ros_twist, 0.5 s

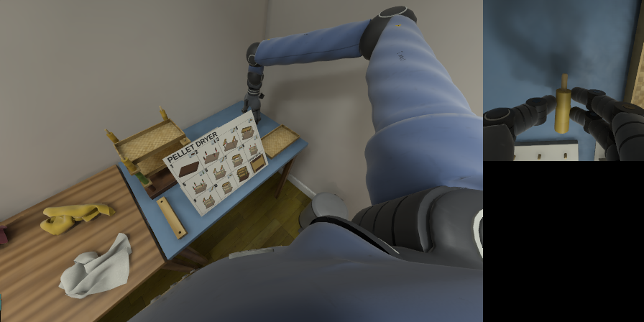R 841 -330 848, -3 9 -100, -95 -30 0, 17, tips 0 -21 176, 15 19 178, -15 19 178. Base. Camera 128 -31 1482, 57 -20 -80, -33 -94 0

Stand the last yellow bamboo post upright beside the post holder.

twist: {linear: {x: 0.022, y: 0.014, z: 0.009}, angular: {x: 0.05, y: 0.11, z: -0.73}}
gripper: {position: 0.002}
thumb: {thumb_x: 0.000, thumb_y: 0.000, thumb_z: 0.000}
index: {index_x: 0.000, index_y: 0.000, index_z: 0.000}
middle: {middle_x: 0.000, middle_y: 0.000, middle_z: 0.000}
cmd_vel: {linear: {x: 0.000, y: 0.000}, angular: {z: 0.000}}
